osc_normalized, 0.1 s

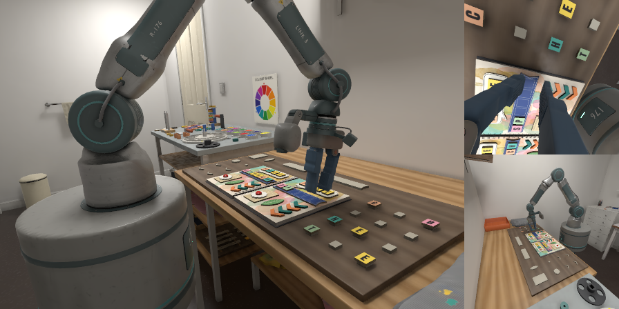R 484 -32 74, -20 -5 -98, -93 -29 20, 31. Camera 186 -606 319, 17 96 -23, 98 -19 -7

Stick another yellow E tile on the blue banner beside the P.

[0.014, -0.137, -0.010, 0.000, 0.000, 0.000, 0.31]
